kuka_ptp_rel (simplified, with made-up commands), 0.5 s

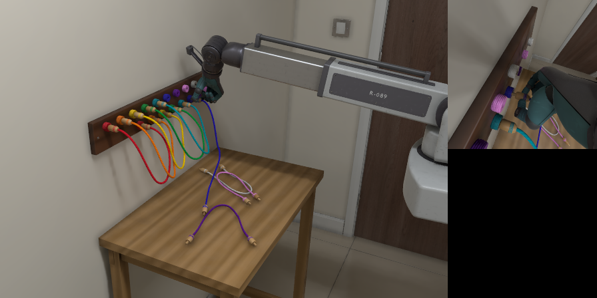R joints -1 97 218 -21 -79 110, 834 -45 268, 46 26 -85, -10 -93 -34, 0, tips 16 35 104, 19 59 103, 7 33 70, -8 29 63, -17 31 56. Torso joints 703. Base. Camera 149 1295 784, 36 -83 -42, -91 -40 1

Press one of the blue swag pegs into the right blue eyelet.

PTP_REL {A1 0.07, A2 -0.03, A3 4.1, A4 0.02, A5 0.05, A6 -0.06}
GRIP(0.4)
SET_thumb({thumb_x 1.6, thumb_y 7.0, thumb_z -8.5})
SET_index({index_x 2.0, index_y -4.4, index_z -8.9})
SET_ring({ring_x -0.5, ring_y 0.6, ring_z 1.0})
